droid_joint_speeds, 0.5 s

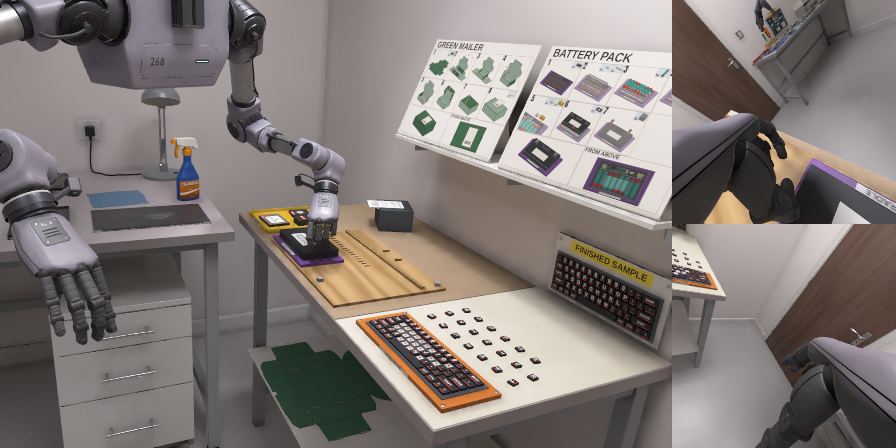R joints -31 73 116 35 -39 42, 419 -479 215, 0 0 -100, 100 0 0, 96, tips 15 -12 123, 26 105 124, 5 106 125, -16 106 122, -40 102 103. L joints -30 27 121 53 -63 -54, 268 272 66, 2 -2 -100, -50 86 -2, 14, tips 15 -24 108, 23 -64 108, 5 -43 74, -11 -40 65, -27 -38 59. Torso joints 636. Base. Camera 1080 -854 593, -53 79 -32, 82 57 6

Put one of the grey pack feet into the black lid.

[0.00, -0.01, 0.00, 0.00, -0.01, -0.01, 0.00, 0.000, 0.000, 0.000, 0.000, 0.000, 0.000, 0.000, 0.000, 0.000, 0.000, 0.000, 0.000, 0.000, 0.000, 0.000, 0.88, -0.66, -0.65, -0.30, -1.29, -1.25, 0.92, 0.000, -0.010, -0.001, 0.000, 0.000, 0.002, 0.000, -0.002, -0.001, 0.000, 0.000, -0.003, 0.000, 0.000, 0.005, 0.000, 0.000, 0.000, 0.000]
